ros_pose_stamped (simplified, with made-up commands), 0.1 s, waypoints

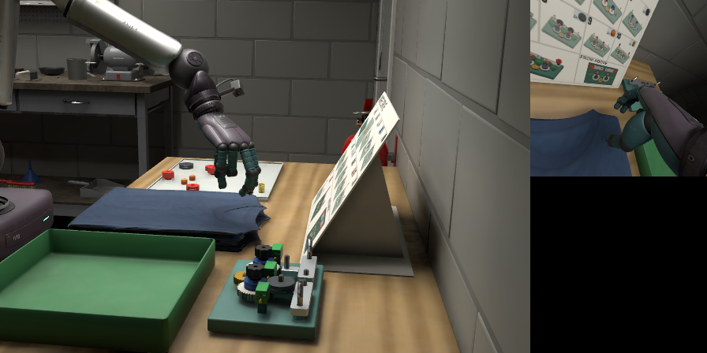R 549 48 114, -1 -1 -100, 79 -61 0, 48, tips 15 15 124, 24 78 125, 6 78 125, -10 40 66, -21 39 59. Base. Camera 733 -1094 412, -11 97 -24, 99 11 2
pose: {position: {x: 0.5491, y: 0.0477, z: 0.1140}, orientation: {x: 0.896, y: 0.443, z: -0.006, w: 0.004}}
gripper: {position: 0.0480}
thumb: {thumb_x: 0.0150, thumb_y: 0.0153, thumb_z: 0.1243}
index: {index_x: 0.0238, index_y: 0.0783, index_z: 0.1252}
middle: {middle_x: 0.0063, middle_y: 0.0783, middle_z: 0.1253}
ring: {ring_x: -0.0101, ring_y: 0.0397, ring_z: 0.0658}
little: {little_x: -0.0214, little_y: 0.0390, little_z: 0.0593}
base: {forward: 0.0000, left: 0.0000, turn_left: 0.000}

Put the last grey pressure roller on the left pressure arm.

pose: {position: {x: 0.5040, y: 0.1553, z: 0.1144}, orientation: {x: 0.821, y: 0.572, z: -0.007, w: 0.000}}
gripper: {position: 0.0487}
thumb: {thumb_x: 0.0152, thumb_y: 0.0154, thumb_z: 0.1243}
index: {index_x: 0.0237, index_y: 0.0785, index_z: 0.1252}
middle: {middle_x: 0.0063, middle_y: 0.0782, middle_z: 0.1253}
little: {little_x: -0.0210, little_y: 0.0391, little_z: 0.0589}
base: {forward: -0.0001, left: 0.0004, turn_left: 0.000}
